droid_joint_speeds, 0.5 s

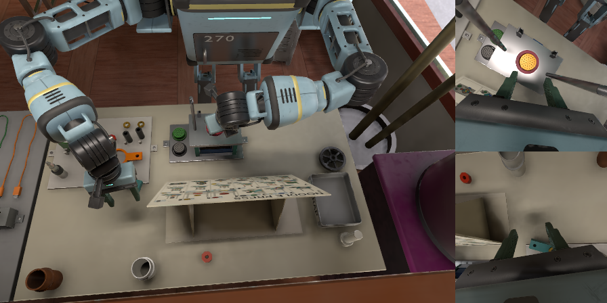R joints 123 55 -105 94 -92 69 -151, 578 -333 132, 23 4 -97, 18 -98 0, 58. L joints 117 7 -95 92 114 -84 -79, 374 -56 150, -36 -7 -93, -31 95 5, 54. Torso joints 429. Base. Camera 808 -98 866, -44 6 -90, 7 100 4

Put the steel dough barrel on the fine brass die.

[-0.23, -0.40, 0.13, -0.72, -0.13, -0.52, -0.21, 0.37, 0.16, 0.42, -0.14, 0.26, -0.16, 0.03, 0.43, 0.51, -0.002, 0.000, 0.000, 0.000]
